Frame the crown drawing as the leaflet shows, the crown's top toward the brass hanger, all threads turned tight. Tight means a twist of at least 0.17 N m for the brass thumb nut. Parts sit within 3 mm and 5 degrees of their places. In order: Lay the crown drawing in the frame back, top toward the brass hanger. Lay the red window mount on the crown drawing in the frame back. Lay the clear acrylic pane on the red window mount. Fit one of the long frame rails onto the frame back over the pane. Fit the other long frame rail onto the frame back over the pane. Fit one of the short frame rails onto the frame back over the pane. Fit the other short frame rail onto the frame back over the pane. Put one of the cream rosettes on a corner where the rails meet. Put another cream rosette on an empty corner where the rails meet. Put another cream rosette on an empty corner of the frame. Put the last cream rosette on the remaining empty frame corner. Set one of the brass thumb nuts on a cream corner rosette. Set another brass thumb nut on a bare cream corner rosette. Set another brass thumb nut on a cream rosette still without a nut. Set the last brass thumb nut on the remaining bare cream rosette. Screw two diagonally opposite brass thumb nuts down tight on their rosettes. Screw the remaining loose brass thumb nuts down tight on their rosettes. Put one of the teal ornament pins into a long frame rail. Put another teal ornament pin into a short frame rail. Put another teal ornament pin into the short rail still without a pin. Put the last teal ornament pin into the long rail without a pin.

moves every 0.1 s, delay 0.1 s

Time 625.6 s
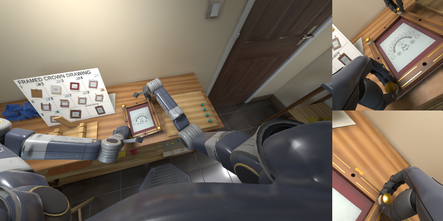C558 R470654373499600499451500587015t512530624i523558625m507563625r490543556l478541551e531620292 L449654301500600501524501403016t516470624i524439625m507440625r490457556l478458551e387568270 E487557

R504501501500482499500t509529488
R503502501500486500500
hold
hold
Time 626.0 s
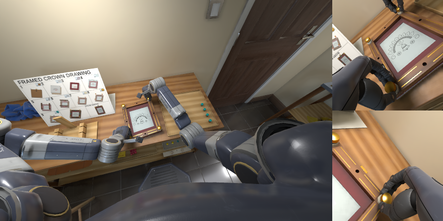C558 R470654373500600499437500578015t515530624i523559625m507563625r490543556l478541551e532619293 L449654301500600501524501403016t516470624i524439625m507440625r490457556l478458551e387568269 E487557

hold
L501502499500510500500
L502502499500519500500e490488486
L502502500499523500500e486490477
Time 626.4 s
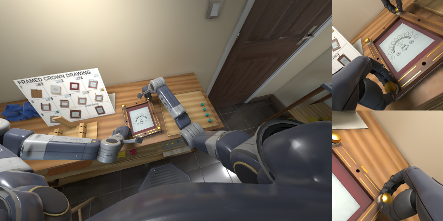C558 R470654373499600500436500577015t516530624i523559625m507562625r490543556l478541551e532619293 L449654301500600501523501403016t516470624i524439625m507440625r490457556l478458551e386566269 E487557

Rt503529488i498488495 L502502499499522500500e487493476
L503502499500514500500t499471488
hold
L504502499500502500500t495472488i498514495
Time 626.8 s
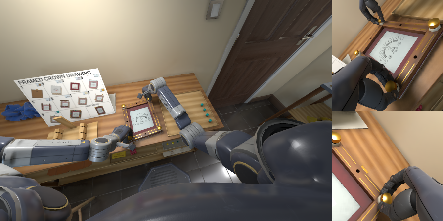C558 R470655373499600499436500577015t516530624i523558625m507562625r490543556l478541551e533619293 L449655301500600500492500400015t521469624i524437626m506441625r490457556l478458551e382563261 E487557

hold
Rt502522492i498492497m499489496 Lt496478492i499510497m499509496
Rt501508498i499497499m500496499 L503501499t498492498i500503499m500503499
Rt500499500i500501500m500501500 Lt500501500i500499500m500499500
Rt500498500i500502500m500502500 Lt500502500i500498500m501498500
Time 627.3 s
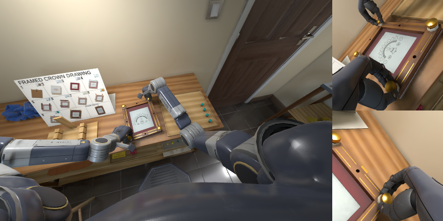C558 R470655373499600499436500577017t516529624i524559625m507563625r490543556l478541551e533619293 L449655301499600501490501400016t521470624i524437626m506441625r490457556l478458551e381563260 E487557

Rt500498500i500503500m500504500 Lt500503500i499497500m501497500
Rt500497500i500504500m500504500 L503501499t500504500i500496500m500495500
R502500499t500494500i500510500m500506500r500498504l500500503 Lt497507500i500493499m500489500r500500503l500501501
Rt499494500i500510500r500499503l500499503 Lt495505500i500495499m500489500r500501504l501502505
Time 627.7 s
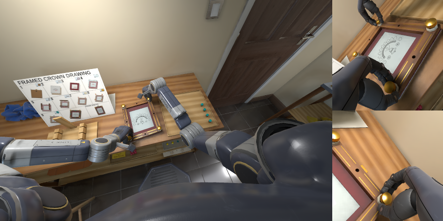C558 R470655373500600499436500577024t516526624i524563625m507567625r490543556l478541551e533619293 L450655300500600500490500401024t521474624i523433626m506436625r490457556l478458551e381563260 E487557

Rt499497500i500507500r500498507l501498506 Li500497500m500493501r500502507l500501504
Ri500502500r500499504l500499503 Lt496500500m500499500r500501504l500501503
R501499499t500501500l501498503 L500499499m500501500r500499503l500500502
R501494499r500500502l501499503 L501494499r500500502
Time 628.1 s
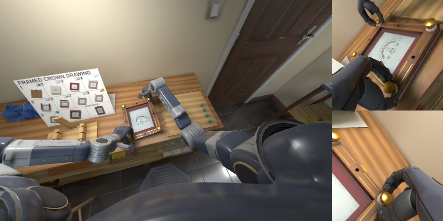C558 R470655373500600499436500577034t515522624i524572625m507570625r490540562l478540556e533619293 L450655300500600500490500401034t516478624i524429626m506428625r490459562l478460556e381563260 E487557

R501488499r500500502 L501488500l500500502
R501482499r500500502l500500502 L501483500r500500502
R501481499r500500502 L501482499r500500502l500500502
R501487500r500500502l500500501 L501488499e495500489
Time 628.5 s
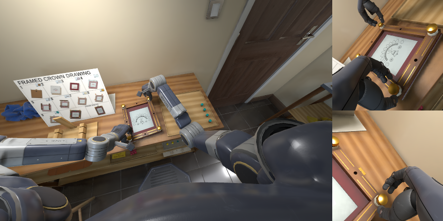C558 R470650373500600499436500577033t515522624i524571625m507570625r490540564l479539559e532619293 L450650301500600501490501401034t515477624i524429626m506429625r490459564l478460558e381559260 E487557

Lr500501501l501500501e492515481
Le492524476
R501499499500499500500t500502500i500498500m499498500 L500499500t500501500l501501501e494524476
R509499498500497500500t500505499m499497499 L500492503e497511486
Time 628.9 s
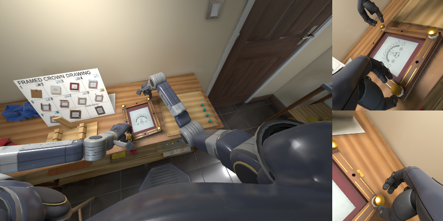C558 R470648373500600499436500577033t515522624i524571625m507570625r490540566l479539560e532618294 L450648300500600500490500401034t515477624i524429626m506429625r490459566l479460559e379563253 E487557

R519498498500494500500t500501500i500499500m500499500 L501483506e498490500
R532497497500489500500t500506499i499498500m500497499 L500471512
R544495496500484500500t500499500i500499500m500501500 L499461517
R551495495500482500500t500504500i500498500m500498500r500500499 L497455520500501500500
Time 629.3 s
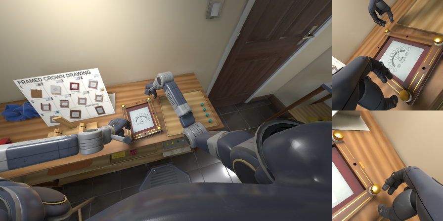C558 R480646372500600500427500568027t515527624i523569625m506568625r490540566l479539560e536620294 L449638305500600500490500401034t515478624i524429626m506429625r490460566l479461560e378560250 E487557

R552496495500481500500t500498501i500500501m500501501r499500500 L496453521e503457497
R552497495500481500500r500500501 L490456521500502500500e500473485
R552499495500481500500i500501500r500500501 L482461521500503500500e494490475
R552500494499481500500m500501500 L471471515500505499500e493500465
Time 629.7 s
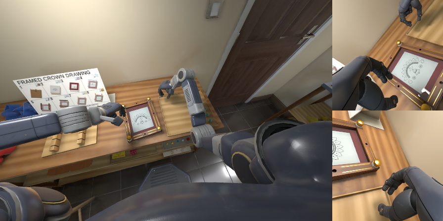C558 R499645371500600500412500548027t515526624i523569626m506568625r490540566l479539560e544622293 L446621313499600500488500401035t515478624i524429626m506429625r490460566l479461560e378543249 E487557

R552499495499481500500t500499500 L463483506500507499500e494496458
R552499495500481499500 L461500493500507500500e497498458
R552499495500481499500 L463515482500505500500
R552500495500481500500 L466525474500503500500
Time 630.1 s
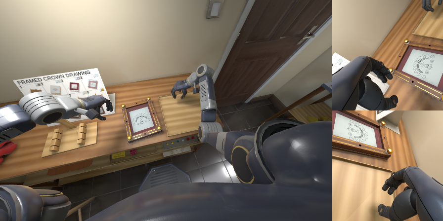C558 R525645369500600500402500518029t515525625i524569625m506569625r490540566l479539560e553620297 L429614315500600500478500402035t515478624i524429626m506429625r490460566l479461560e376541231 E487557

R552500495500480500500 L468529471500503500500
R552499495500481499500 L472530471499503500500e504504466
R552499495500481499500 L474528473500503500500e506499474
R548500496500483500500 L477522477500502501500
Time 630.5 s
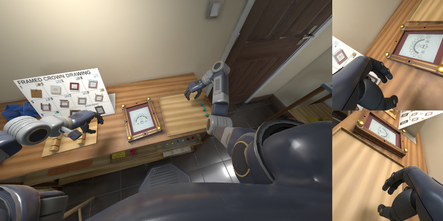C558 R548645368500600500401500489029t515525625i524569625m506569625r490540566l479539560e562615303 L416627303501600500474500403035t515478624i524429626m506429625r490460566l479461560e378546214 E487557

R541500496500485500500 L482518482
R531501497500488499500 L487513487500501500500
R522503498500491499500 L492508491
R513506498500495500500 L496503495500501500500
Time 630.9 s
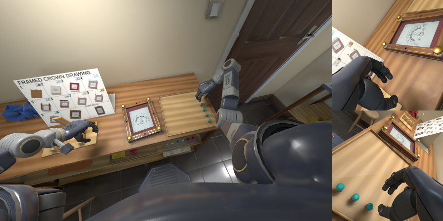C558 R563646367500600500405500469029t515525625i524569625m506569625r490540566l479539560e570608307 L408634296501600501473501404035t515478624i524429626m506429625r490460566l479461560e380548204 E487557

R506508499
R502507499
hold
hold
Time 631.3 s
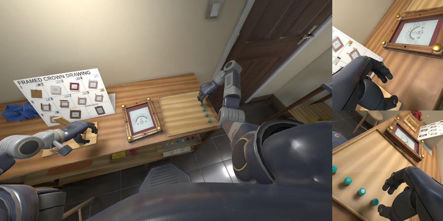C558 R566649367500600500406500466029t515525625i524569625m506569625r490540566l479539560e572607308 L408635295501600500472501404035t515478624i524429626m506429625r490460566l479461560e380549203 E487557

hold
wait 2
R499499499 L500499498
hold
hold
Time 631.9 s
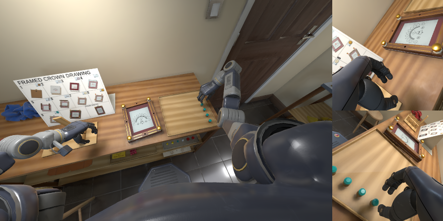C558 R566648367500600500406500466029t515525625i524569625m506569625r490540566l479539560e572607308 L408635295501600500472501404035t515478624i524429626m506429625r490460566l479461560e380549203 E487557

L500500499
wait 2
R501505500
R501511500
R501515500
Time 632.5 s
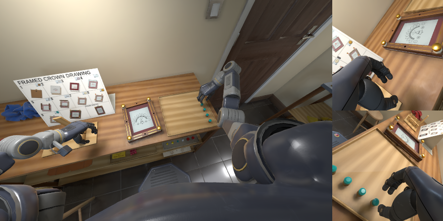C558 R566649367500600500406500466029t515525625i524569625m506569625r490540566l479539560e572607308 L408635295501600500472501404035t515478624i524429626m506429625r490460566l479461560e380549203 E487557

R501516500
R500516500
R500515499
R500512499500499500500
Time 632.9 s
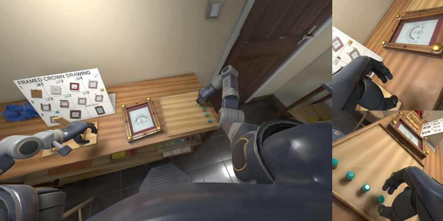C558 R566657367500600500406500466029t515525625i524569625m506569625r490540566l479539560e572607308 L408635295501600500472501404035t515478624i524429626m506429625r490460566l479461560e380549203 E487557

R500508499
R500503499
hold
Rt500503500i500498500m500497500
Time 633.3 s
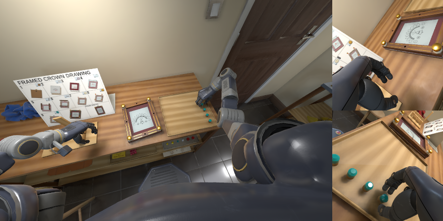C558 R566660367500600500406500465029t515525625i524569625m506569625r490540566l479539560e572607308 L408635295501600500472501404035t515478624i524429626m506429625r490460566l479461560e380549203 E487557

Rt500506500i500495500m500495500
Rm500495500
Rt500505500i500495500m500495500
Rt500504500i500495500m500495500
Rt500505500i500495500m500495500
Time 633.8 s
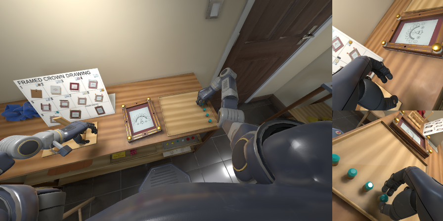C558 R566660367500600500406500465018t515530625i524564625m506564625r490540566l479539560e572607308 L408635295501600500472501404035t515478624i524429626m506429625r490460566l479461560e380549203 E487557

Rt500505500i500495500m500495500
Rt500500499i500495500m500494500
Rt500503499i500499500m500498499
Rt500508498i499498499m500498498r500500498l500501498
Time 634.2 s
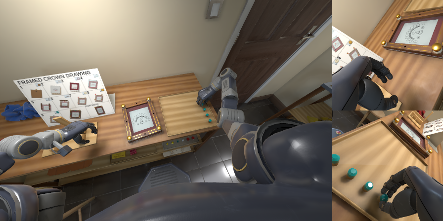C558 R566660367500600500406500465012t515532625i524560626m506559626r490540566l479539560e572607308 L408635295501600500472501404035t515478624i524429626m506429625r490460566l479461560e380549203 E487557

Rr500500497l501500497
Rt500509498m500497499
Ri500497499r500500497l501500497
Rt501507498r500500497
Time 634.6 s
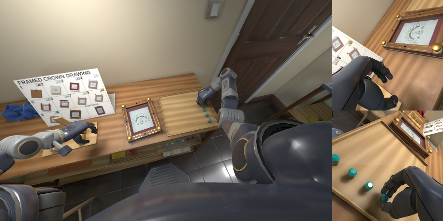C558 R566660367500600500406500465011t515533625i523560626m506559625r490540564l479539558e572607308 L408635295501600500472501404035t515478624i524429626m506429625r490460566l479461560e380549203 E487557

hold
Rr500501498l500501498
R500492499
R500483498
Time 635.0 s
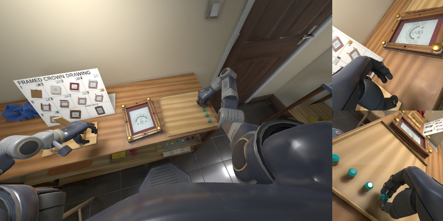C558 R566660367500600500406500465011t515533625i524560625m507559626r490540561l479539555e572607308 L408635295501600500472501404035t515478624i524429626m506429625r490460566l479461560e380549203 E487557

R492479496t500507498r500501498
R482481494
R468485490
R458488487
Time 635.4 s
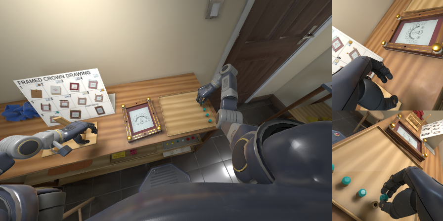C558 R562653366500600500406500465011t515534625i524560626m507559626r490542559l479540554e570609306 L408635295501600500472501404035t515478624i524429626m506429625r490460566l479461560e380549203 E487557

R452491486
R451492485
R451494485
R451495485
